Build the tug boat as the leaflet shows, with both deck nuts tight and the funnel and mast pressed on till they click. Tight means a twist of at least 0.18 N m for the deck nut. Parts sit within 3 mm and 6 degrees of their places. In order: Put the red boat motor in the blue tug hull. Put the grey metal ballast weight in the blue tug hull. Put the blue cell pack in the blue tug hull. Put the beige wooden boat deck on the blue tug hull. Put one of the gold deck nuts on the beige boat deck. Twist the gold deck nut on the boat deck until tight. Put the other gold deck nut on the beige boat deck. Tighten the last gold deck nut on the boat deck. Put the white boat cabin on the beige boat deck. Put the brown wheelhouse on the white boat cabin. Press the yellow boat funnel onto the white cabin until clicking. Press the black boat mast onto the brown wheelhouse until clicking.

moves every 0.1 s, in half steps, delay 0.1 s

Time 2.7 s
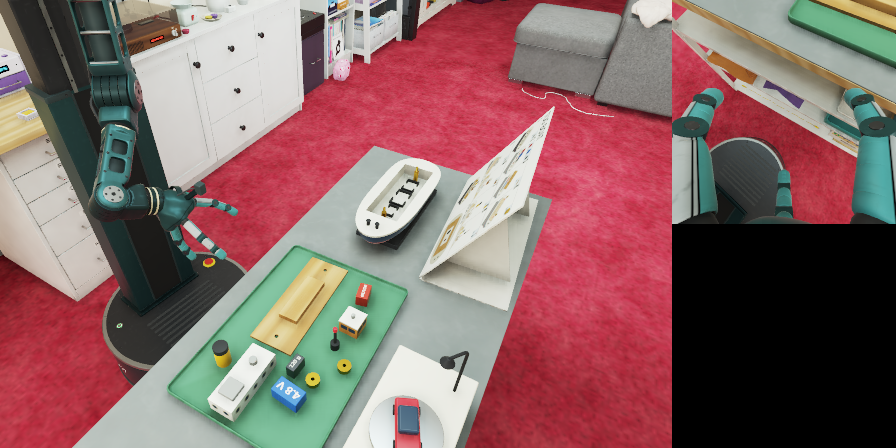C541 R430680441562578499460531414148t500416653i573542653m427542653e381609484

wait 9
R502498499
R513490494504506507500
R527480488507512515500
R548468486511522522500
R567458484512532524500
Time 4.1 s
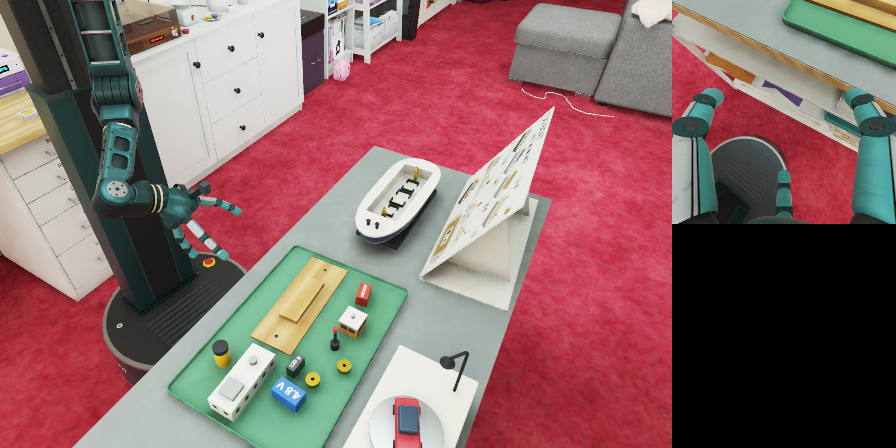C541 R433678440558582499454531417148t500416653i573542653m427542653e381609485

R585450484507540518500
R592446483501546507500
R585448487492548494500
R572454487483546483500
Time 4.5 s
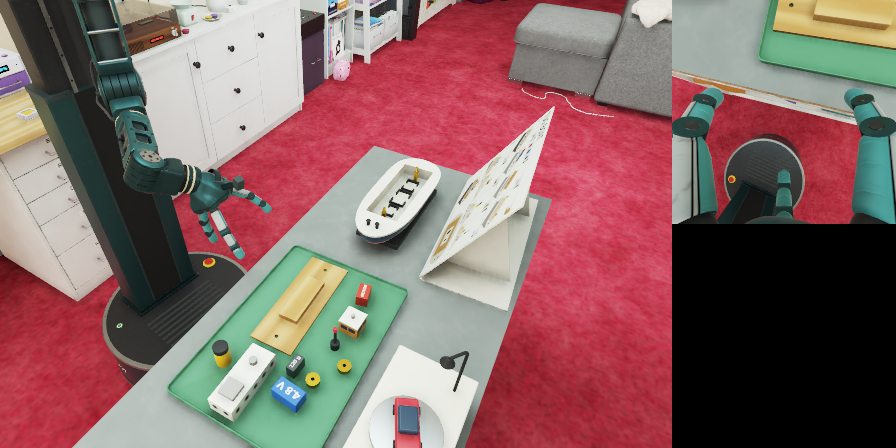C541 R449669436545589489429528435148t500416653i573542653m427542653e382609489

R552466488479538478500
R534476490482526481500
R515488493488514489500
R505498496
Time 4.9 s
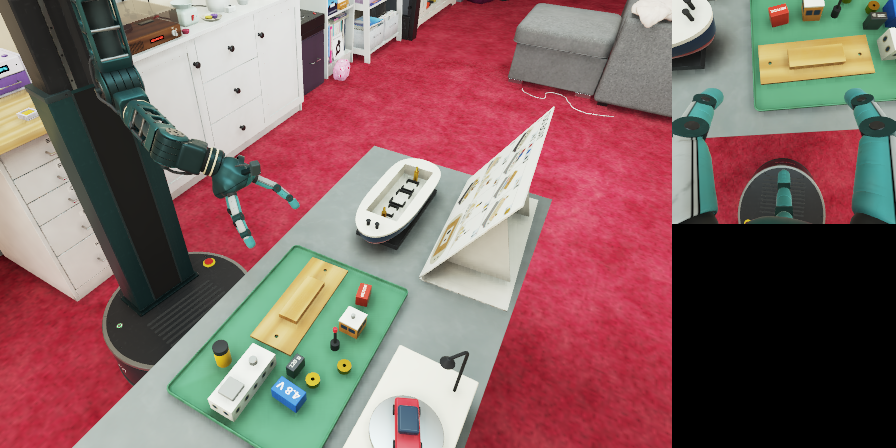C541 R461660433548581466417530453148t500416653i573542653m427542653e378609495

hold
R500500500499500498500
R500500500
hold
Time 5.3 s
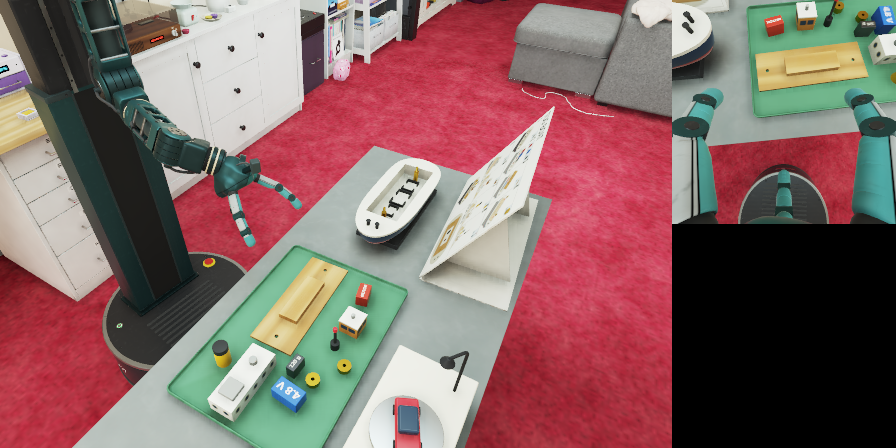C541 R462660433549579464417531454148t500416653i573542653m427542653e378609496

B501500500
B508500499
B522500498
B537500496
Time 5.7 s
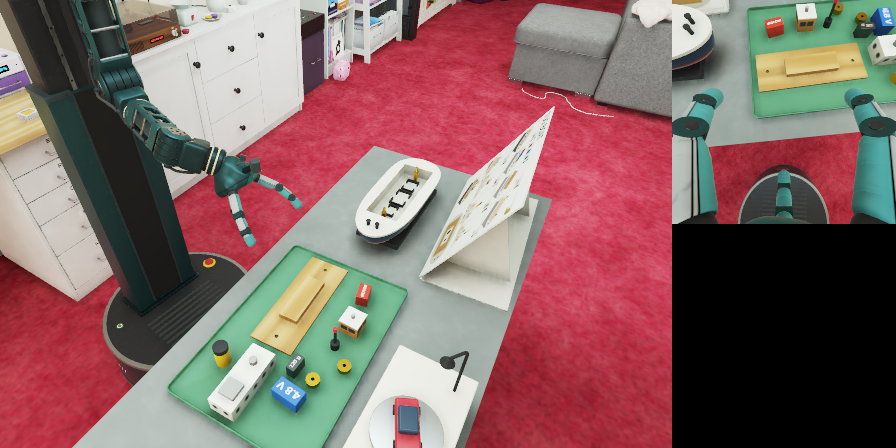C541 R463660432550579463417531454148t500416653i573542653m427542653e378609495

B549500495
B556500494
B559500494
B556500494
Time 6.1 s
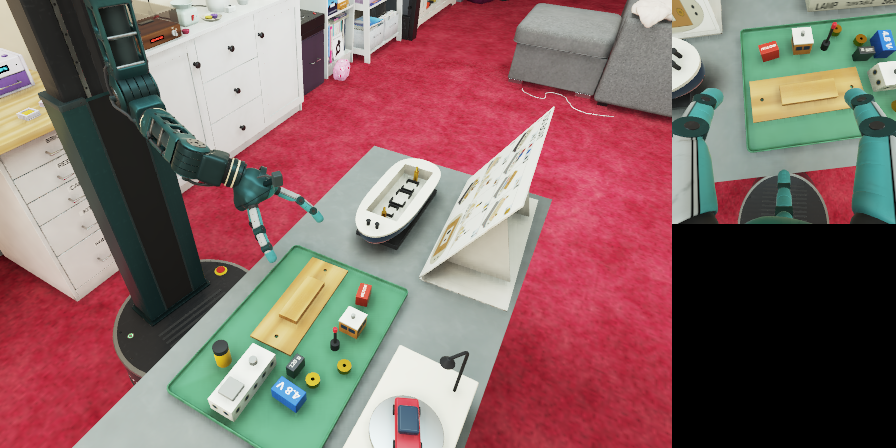C541 R477660419549579463416531455148t500416653i573542653m427542653e393609483

B549500494
B538500496
B524500497
hold
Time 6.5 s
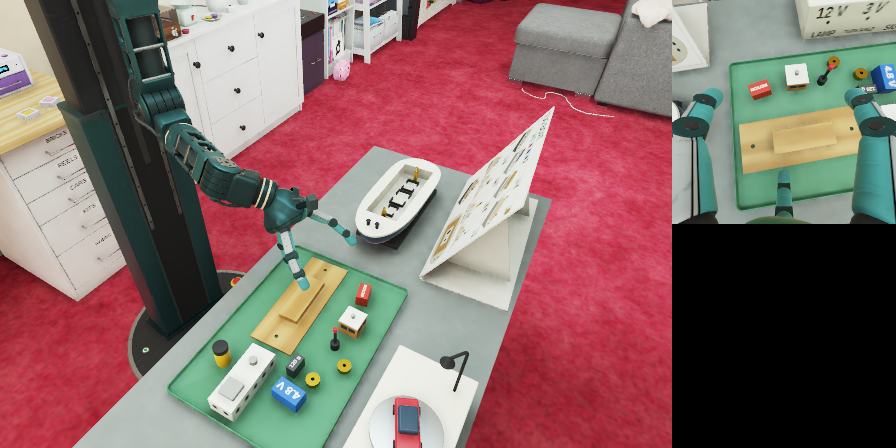C541 R492661403548579462415531456148t500416653i573542653m427542653e409609469

hold
hold
hold
hold
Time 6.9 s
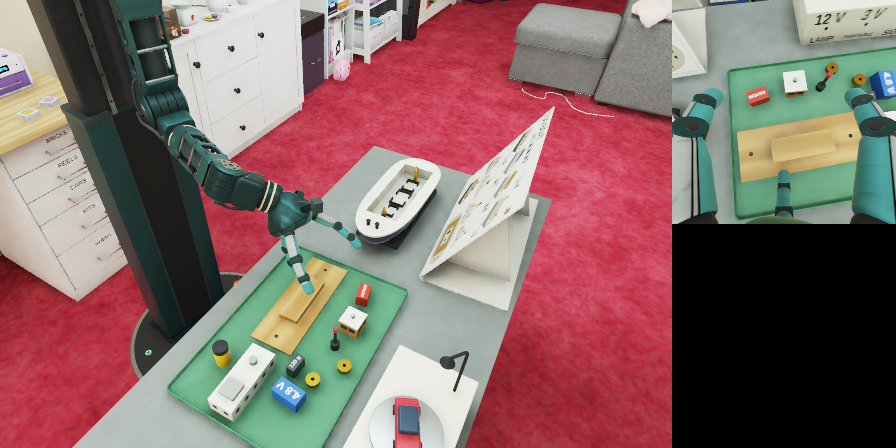C541 R493660402548579462415531457148t500416653i573542653m427542653e411609468

hold
hold
hold
hold
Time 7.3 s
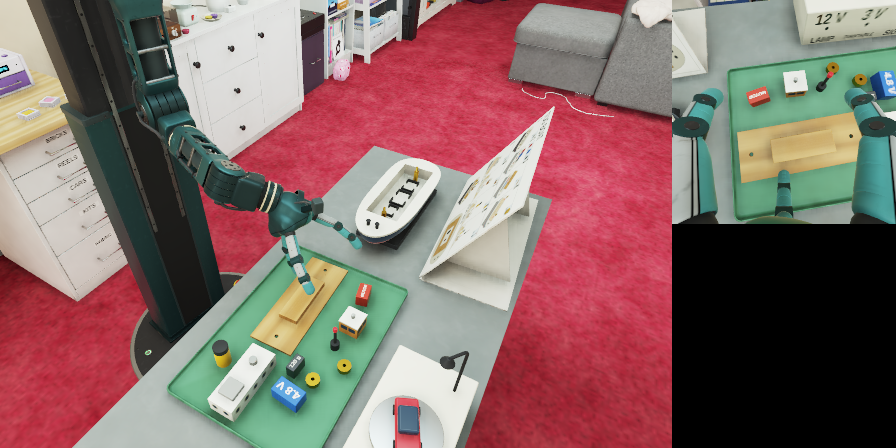C541 R493660401548579462415531456148t500416653i573542653m427542653e410609468

R503500500504500505500t500504500i497498500m503498500
R509502495510502512500t500509500i492495500m508495500
R516506492515504518500t500512500i490494500m510494500
R519508492518504522500t500510500i491495500m509495500
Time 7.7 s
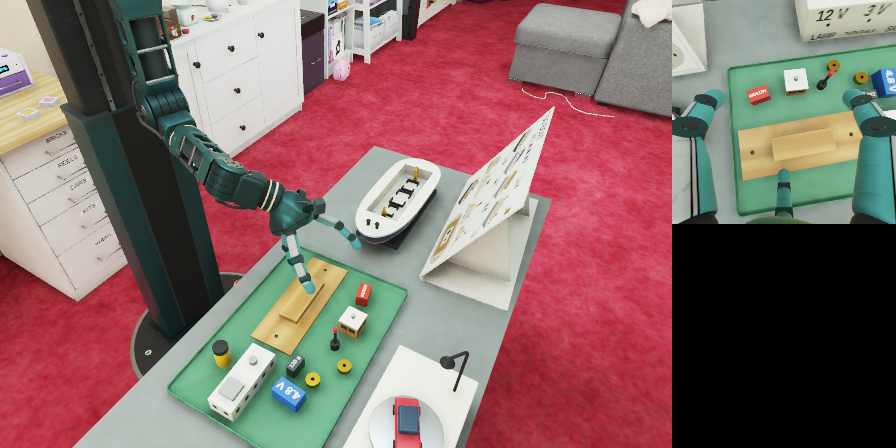C541 R494660402545582464414529458143t500420653i569540653m431540653e412609466

R526510494522506526500t500507500i491495500m509495500
R535512495525508526500t500505500i491495500m509495500
R543516495523508525500t500505500i491495500m509495500
R549518496522508523500t500506500i491495500m509495500
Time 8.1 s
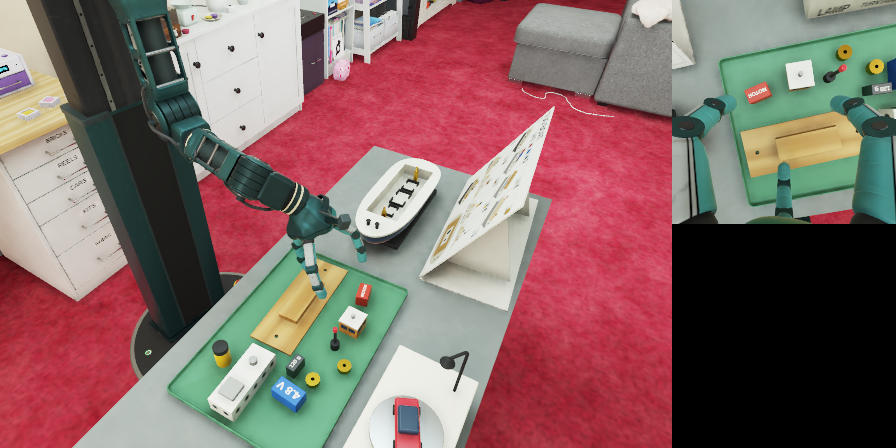C541 R499663400528593476408519466118t500432653i557533653m443533653e421609456

R550520495519510520500t500507500i490494500m510494500
R550520495518510519500t500508500i490494500m510494500
R545518494517508517500t500508500i490494500m510494500
R536514493514506514500t500508500i490494500m510494500
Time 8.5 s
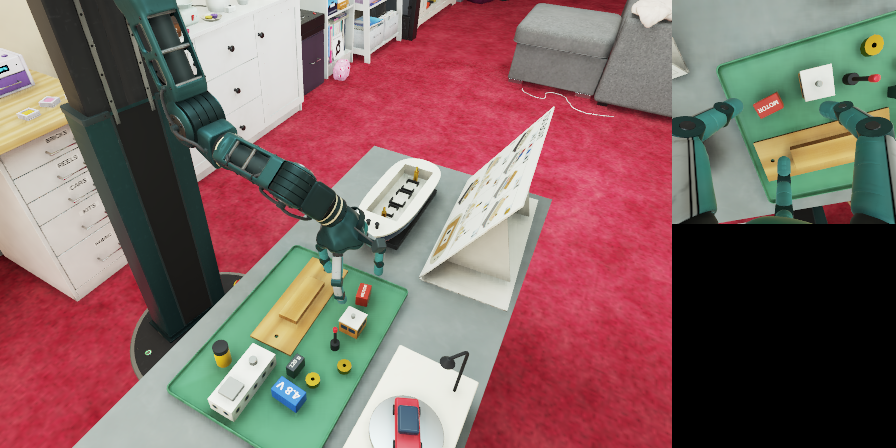C541 R509668400512599489404508474095t500440653i546527653m454527653e436604444

R525512492513506513500t500508500i490494500m510494500
R518508493512504511500t500508500i489494500m511494500
R510502497505502506500t500510500i495497500m505497500
Rt500512500i495497500m505497500
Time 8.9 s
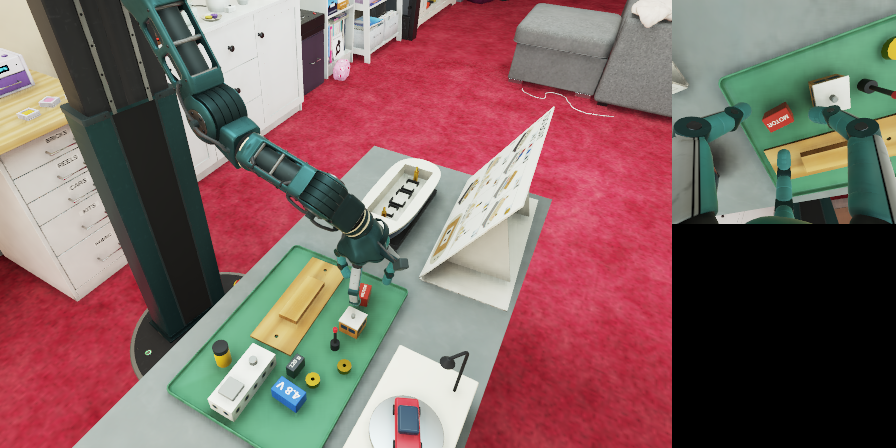C541 R515670398501600499402501479070t500450653i534520653m466520653e448596436

R498500501500500500500t500512500i497498500m503498500
Rt500503499i495497499m505497499
Rt500512496i482490493m518490493
R502502499t500505500i497498500m503498500
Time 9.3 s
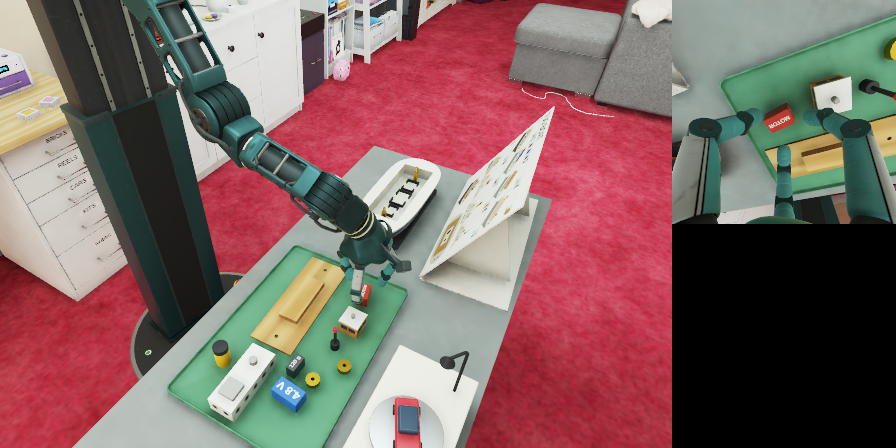C541 R515670398500600500402500479054t500462653i529517653m471517653e448596435

R502516499t500509501i499499501m501499501
R500530500t500503500i497498500m503498500
R500534500t500514495i482489492m518489492
R502528499t500501500i501500500m499500500
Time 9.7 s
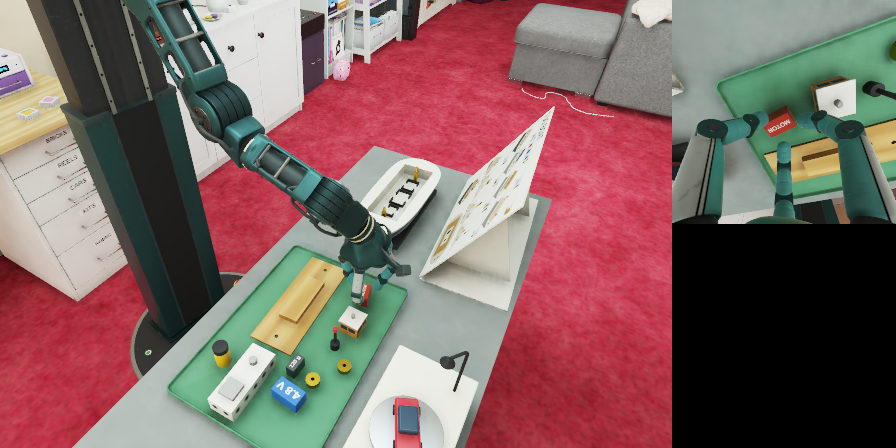C541 R515674398500600500402500479038t500471652i523513652m477513652e449595434

R502516499i507504503m493504503
Rt500496503i512507505m489506505
Ri507504502
Ri502501500m498501500
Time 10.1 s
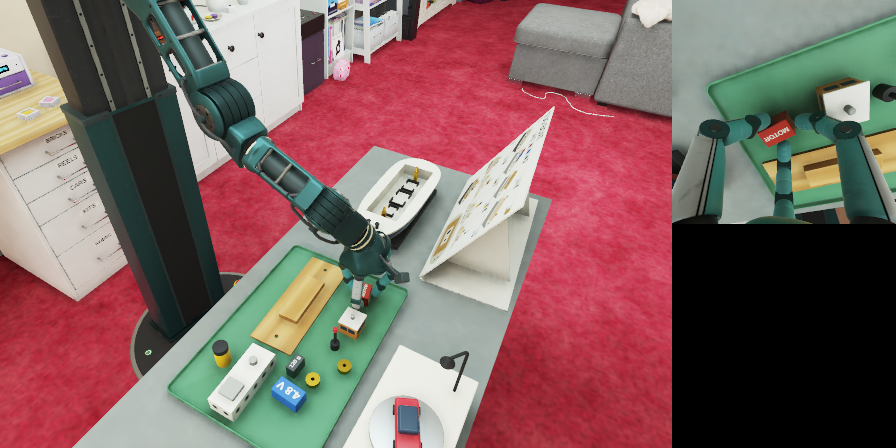C541 R515678398500600500402500479037t500472652i522513652m477513652e451593433

hold
hold
Rt500504500i498499500m503498500
Rt500506499i493496500m508496500
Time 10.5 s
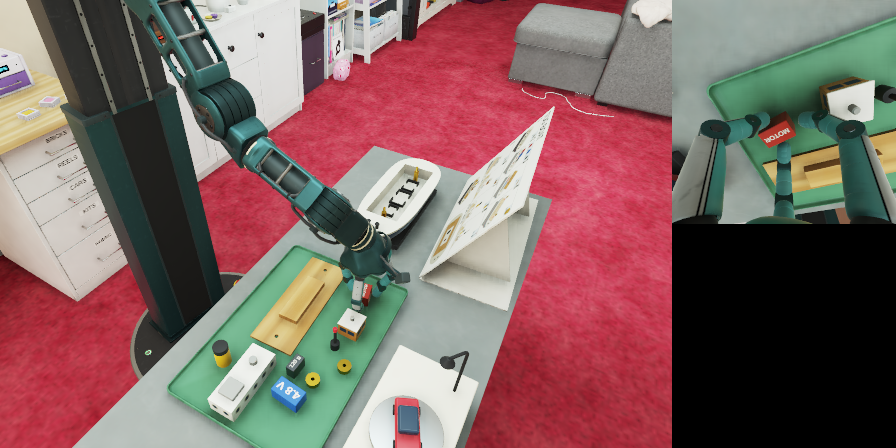C541 R515678398500600500402500479040t500472653i525514652m476514652e451593433

Ri491495500m509495500
Rt500505500i496498500m505497500
Rt500499500i496498500m500500499
Rt500503499i498499499m504498498
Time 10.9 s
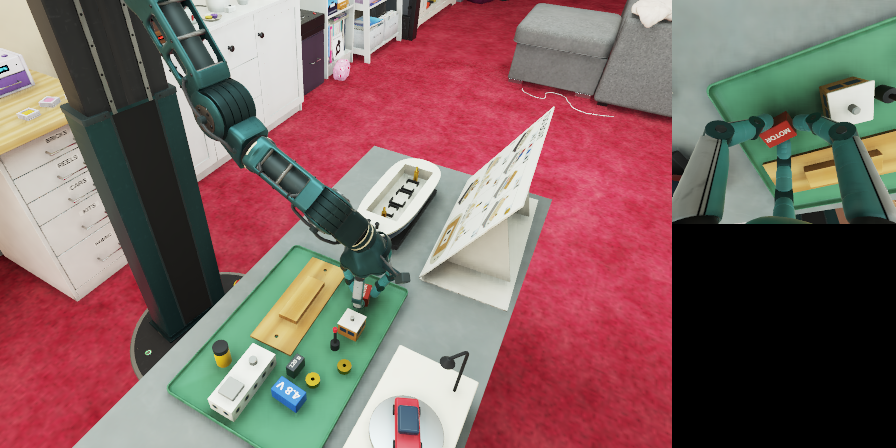C541 R515678398500600500402500479027t500477652i518510652m481511653e451593433

Rt500506497i494496497m509495496
Rt500509497i491495495m512493495
Rt500507497i493496496m509495496
Rt500505498i496497498m507496497
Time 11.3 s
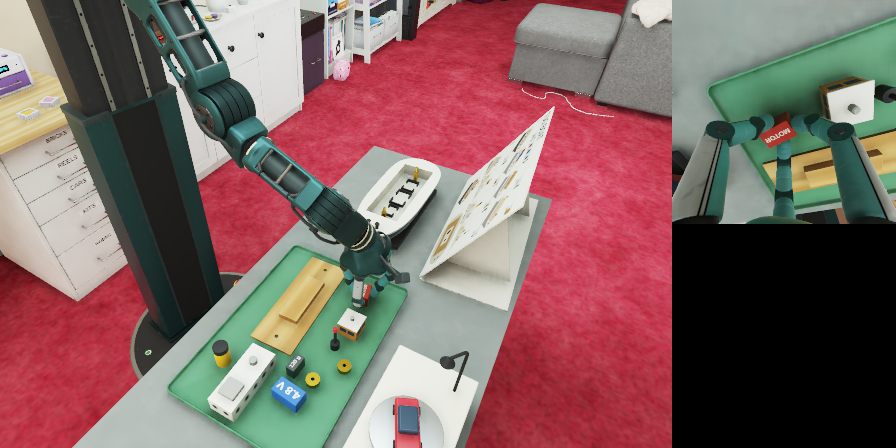C541 R515678398500600500402500479024t500477652i516509651m482510652e451593433

hold
hold
R501488502497494500500t500506498
R500476503494488499500
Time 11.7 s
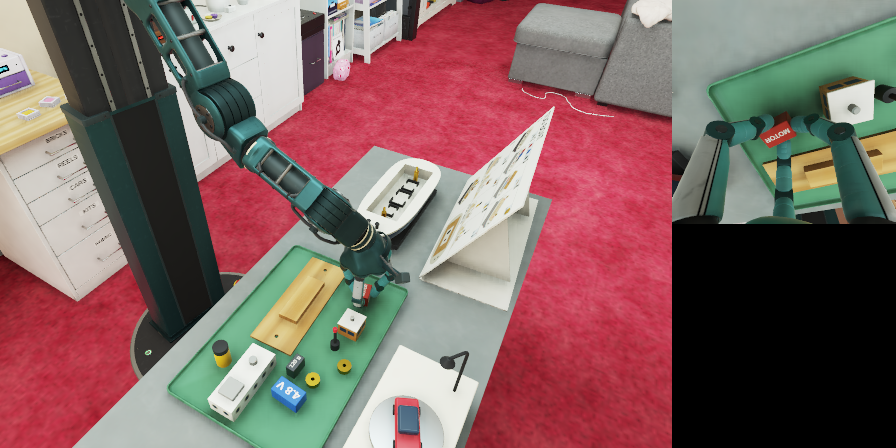C541 R515677398500600500402500479025t500477652i516509651m482510652e451593433

R501466504489476496500
R502464509483462496500
R506464513478448495500
R506466516472438495500
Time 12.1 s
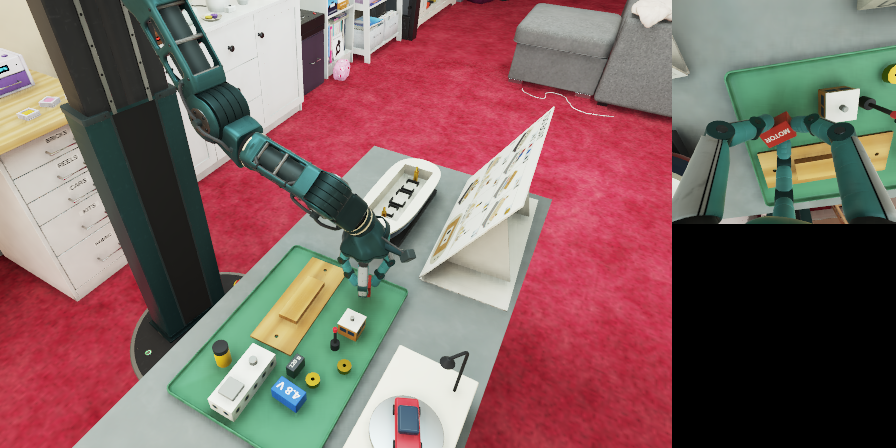C541 R516670399504599490409499458025t500477652i516509651m482510652e448597437

R508466519471432496500
R512468524469430497500t500507497i495496497m509495496
R513470525467430498500t500508497i494496497m510494496
R513474531467430501500i493495497m510494495
